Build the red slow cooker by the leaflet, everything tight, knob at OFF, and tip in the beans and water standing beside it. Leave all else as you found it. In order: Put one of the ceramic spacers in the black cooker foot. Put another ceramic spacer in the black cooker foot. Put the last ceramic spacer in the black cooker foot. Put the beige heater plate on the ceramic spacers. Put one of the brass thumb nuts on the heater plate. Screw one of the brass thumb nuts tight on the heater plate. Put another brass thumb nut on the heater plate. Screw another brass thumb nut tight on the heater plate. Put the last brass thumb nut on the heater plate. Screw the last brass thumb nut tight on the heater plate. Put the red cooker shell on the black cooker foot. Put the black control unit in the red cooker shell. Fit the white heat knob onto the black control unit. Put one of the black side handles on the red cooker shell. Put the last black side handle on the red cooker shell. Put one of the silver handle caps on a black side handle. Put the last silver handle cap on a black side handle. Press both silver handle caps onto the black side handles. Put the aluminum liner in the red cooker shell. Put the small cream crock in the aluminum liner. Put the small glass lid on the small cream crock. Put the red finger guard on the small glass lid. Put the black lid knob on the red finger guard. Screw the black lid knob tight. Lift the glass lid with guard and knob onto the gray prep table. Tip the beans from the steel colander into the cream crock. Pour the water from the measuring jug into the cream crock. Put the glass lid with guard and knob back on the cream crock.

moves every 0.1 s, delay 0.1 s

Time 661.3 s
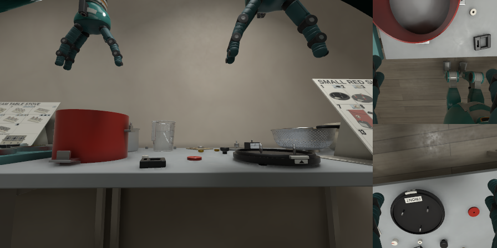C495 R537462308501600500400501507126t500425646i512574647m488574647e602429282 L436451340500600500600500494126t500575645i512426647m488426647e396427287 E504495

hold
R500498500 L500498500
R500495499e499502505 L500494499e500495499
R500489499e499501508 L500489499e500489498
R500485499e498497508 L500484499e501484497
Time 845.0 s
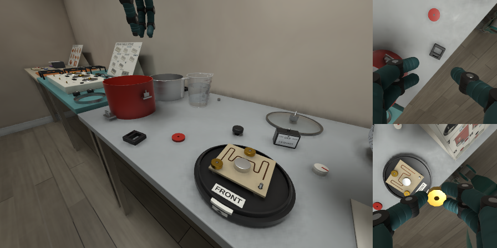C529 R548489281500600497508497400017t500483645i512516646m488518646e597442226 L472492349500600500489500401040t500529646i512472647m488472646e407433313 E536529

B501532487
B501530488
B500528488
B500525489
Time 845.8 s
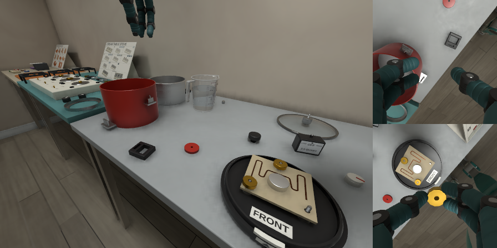C529 R548489281500600497508497400017t500483645i512516646m488518646e597442226 L472492349500600500489500401040t500529646i512472647m488472646e407433313 E536529

B500509497
B500505498
hold
hold
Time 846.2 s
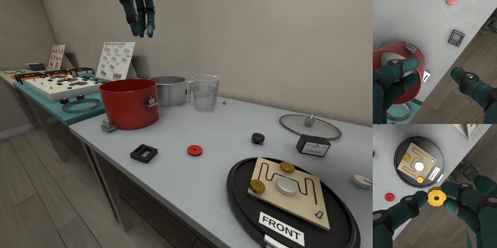C529 R548489281500600497508497400017t500483645i512516646m488518646e597442226 L472492349500600500489500401040t500529646i512472647m488472646e407433313 E536529

hold
hold
hold
E496500
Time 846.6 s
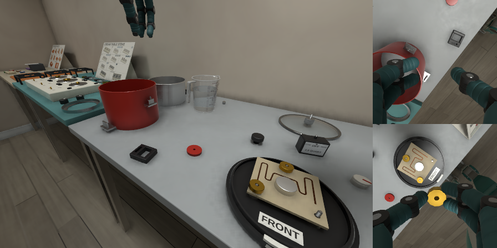C529 R548489281500600497508497400017t500483645i512516646m488518646e597442226 L472492349500600500489500401040t500529646i512472647m488472646e407433313 E536529

E477500
E446500
E412500
E386500
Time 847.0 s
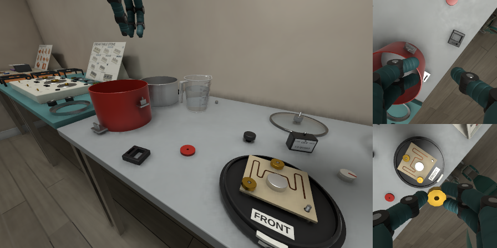C529 R544489285500600497516497401017t500483645i512516646m488518646e597442234 L462492346500600500497500400040t500529646i512472647m488472646e400433305 E531529

E376500
E384500
E409500
E445500
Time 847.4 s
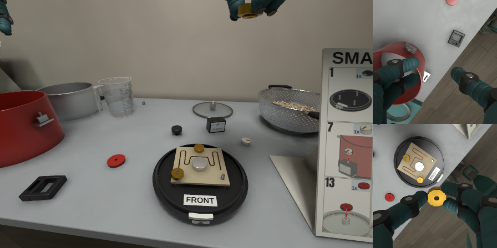C529 R511489299502600497561497421017t500483645i512516646m488518646e582442279 L410492315500600500544500410040t500529646i512472647m488472646e375433250 E503529

hold
hold
hold
hold
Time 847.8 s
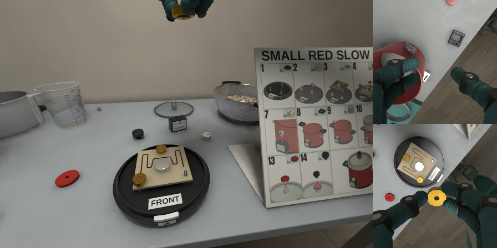C529 R497489300502600498575497434017t500483645i512516646m488518646e570442294 L395492297500600500561500420040t500529646i512472647m488472646e372433226 E492529

hold
Ri500498500
R500502500
R500511500
R499523500
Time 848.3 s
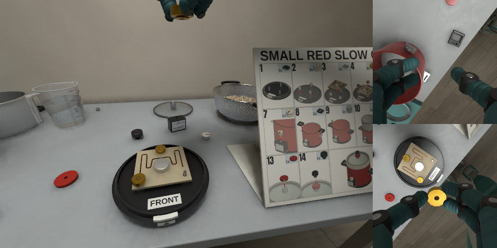C529 R497490300502600498575497434017t500483645i512517646m488518646e570443295 L395492296500600500561500421040t500529646i512472647m488472646e372433225 E492529

R498537500t500505498m500494498
R498547500
R498556500e500527505
R498559500e499528504
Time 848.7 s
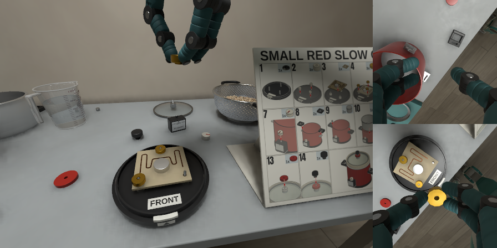C529 R496504300502600497575497434017t500483645i512517646m488518646e570450296 L395492296500600500561500421040t500529646i512472647m488472646e372433225 E492529

R498560500500499500500t500506498i500497499e497531504
R499560499t500507497i500496498m500493497
R499554499t500508497i500495498m500492497
R499545500501500500500
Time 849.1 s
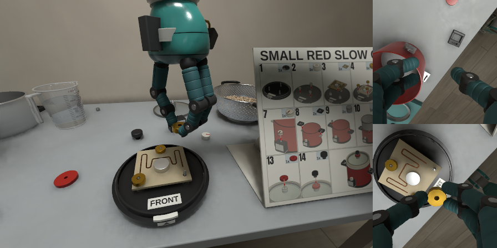C529 R495529300502600497575496435017t500483645i512516646m488518646e569463298 L395492296500600500561500421040t500529646i512472647m488472646e372433226 E492529

R499534500t500509496i500495498m500491497
R499522500t500510496
R499511500t500508497i500496499
Rt500506498i500497500m500493498
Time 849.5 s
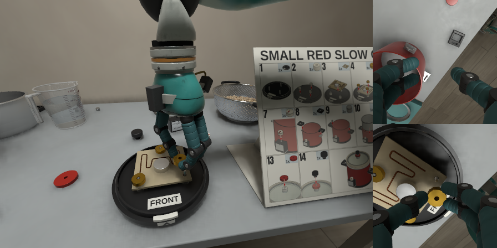C529 R495545300502600498575497435016t500483645i512516646m488518646e567473298 L395492296500600500561500421040t500529646i512472647m488472646e372433225 E492529

hold
hold
Ri500496499
hold
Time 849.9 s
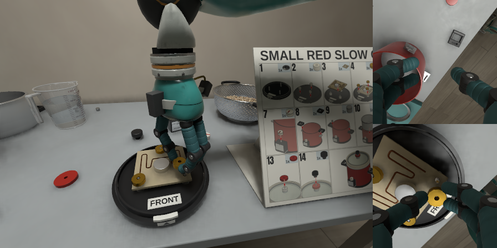C529 R495546300502600498575497434017t500483645i512516647m488518646e567473298 L395492296500600500561500421040t500529646i512472647m488472646e372433225 E492529

R502502501
R504506503
R506508504
R506508504
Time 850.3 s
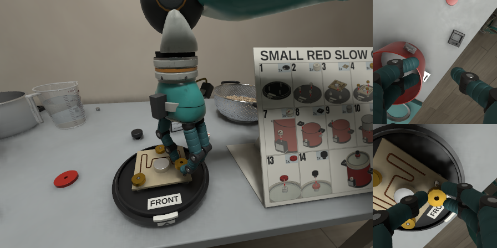C529 R496548301502600498576497435017t500483645i512516647m488518646e568474298 L395492296500600500561500421040t500529646i512472647m488472646e372433225 E492529

R504507502
R502506500
R500505500
R500505500
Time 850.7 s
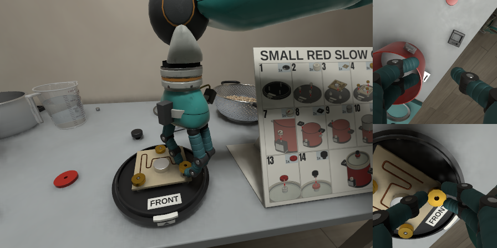C529 R497550301502600498575497434017t500483645i512516647m488518646e569475297 L395492296500600500561500421040t500529646i512472647m488472646e372433225 E492529

R500505500
R500506500
R500505500
hold
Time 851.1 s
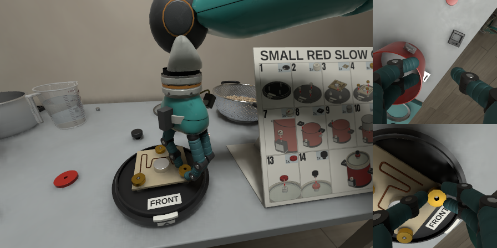C529 R497552301502600498576497435017t500483645i512516646m488518646e569476297 L395492296500600500561500421040t500529646i512472647m488472646e372433225 E492529

hold
R500501499500525500500e501500500
R500501499501549500500
R500501499501559501500
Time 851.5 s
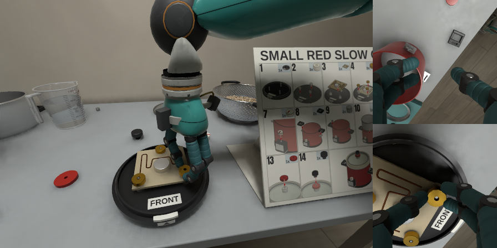C529 R497553301502600497558497419017t500483645i512515646m488518646e569477297 L395492296500600500561500421040t500529646i512472647m488472646e372433225 E492529

R500501499501561501500t500507497i500496498m500492497
R500501499501561500500t500508497i500495498m500491497e504505499
R500501500501561500500t500509497
R499500500501560499500t500511496i500494498m500489497
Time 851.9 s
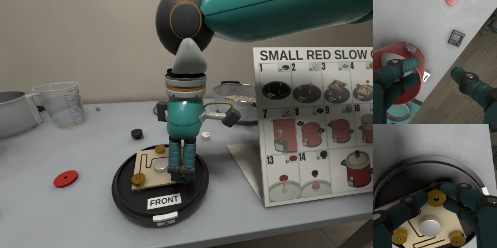C529 R498553301499600498464498407016t500483645i512515646m488517646e572479297 L395492296500600500561500421040t500529646i512472647m488472646e372433226 E492529

R499500500501561499500t500512495i500493497m500488496
R499501500501561499500
R500501501501556500500m500489496
R500500501501537500500e501502499
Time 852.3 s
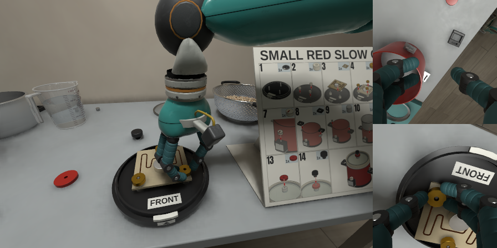C529 R498553300500600499406499467016t500483645i512515645m488517646e572483296 L395492296500600500561500421040t500529646i512472647m488472646e372433226 E492529

Rt500513495i500492497m500488496
Rm500487496
Rt500514495
R500500502500504500500
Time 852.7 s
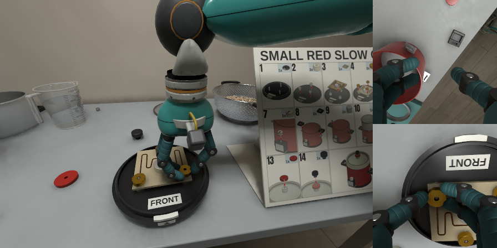C529 R498553300499600500402499479015t500483645i512515645m488517646e572483296 L395492296500600500561500421040t500529646i512472647m488472646e372433225 E492529

R500501502500525500500
R500501501500547500500t500512495
R500501501500557499500t500511496i500493498m500488496
R501501501500559499500t500510496i500494498m500489496
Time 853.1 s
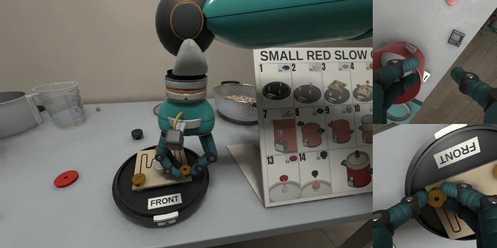C529 R498553300499600499403499523015t500484645i512515645m488517646e573485295 L395492296500600500561500421040t500529646i512472647m488472646e372433226 E492529

R501501501501560499500e501508498
R501501500501561499500t500509497m500490497
R501501500500561500500i500495499
R501501500500560500500
